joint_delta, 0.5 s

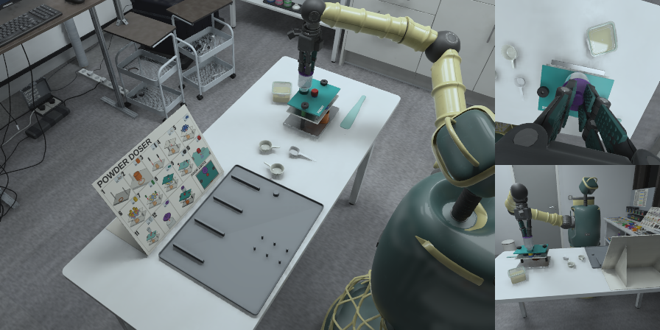R joints 130 61 68 93 -70 -102 35, 714 -449 239, 1 0 -100, -7 -100 0, 15. Torso joints 385. Base. Camera 160 798 1185, 37 -55 -75, -84 -55 -1

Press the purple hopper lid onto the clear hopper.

R482506508508491508503493 T501 B500500500
